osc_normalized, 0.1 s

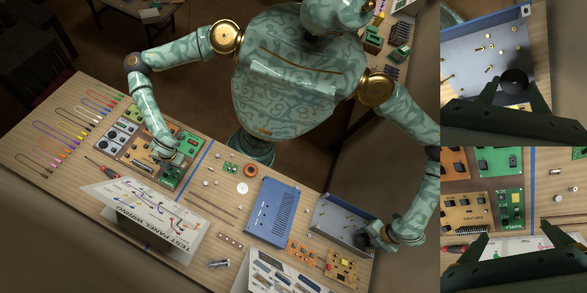R 394 -313 130, 0 1 -100, 0 100 1, 110. L 378 529 77, 5 -4 -100, 58 81 0, 58. Base. Camera 685 -91 1034, -45 -7 -89, -33 94 10

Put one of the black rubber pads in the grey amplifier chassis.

[0.000, 0.000, 0.000, 0.000, 0.000, 0.000, -1.00, 0.000, 0.000, -0.010, 0.000, 0.000, 0.000, 0.04, 0.000, 0.000, 0.000]
